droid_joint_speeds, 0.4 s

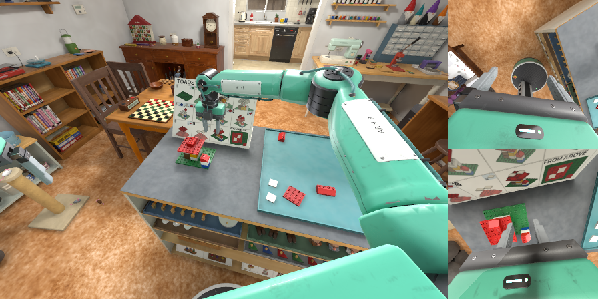R joints 101 18 -105 70 -77 82 77, 710 -90 138, 1 -1 -100, -45 -89 0, 43. L joints 113 77 -89 124 108 -106 73, 416 379 264, -1 0 -100, 39 -92 0, 110. Torso joints 625. Base. Camera 137 -16 561, 71 -16 -68, -22 -98 0

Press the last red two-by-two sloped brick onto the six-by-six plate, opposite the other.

[0.04, 0.63, -0.05, 0.54, -0.11, -0.04, -0.11, 0.61, 0.00, 0.00, 0.00, 0.00, 0.00, 0.00, -0.01, 0.00, 0.000, 0.000, 0.000, 0.000]
